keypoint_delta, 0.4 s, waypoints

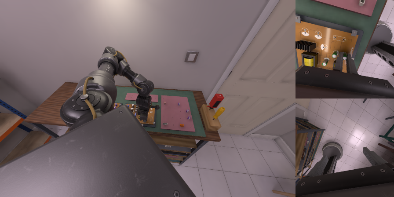R 585 302 -203, 0 100 0, 59 0 -81, 110. L -21 640 392, 1 100 0, -11 0 -99, 12. Base. Head 54 47. Camera 687, 0 73 69, 100 0 0

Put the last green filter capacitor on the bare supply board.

R500500500 L501500500497500485500500515 B500500500 E499500
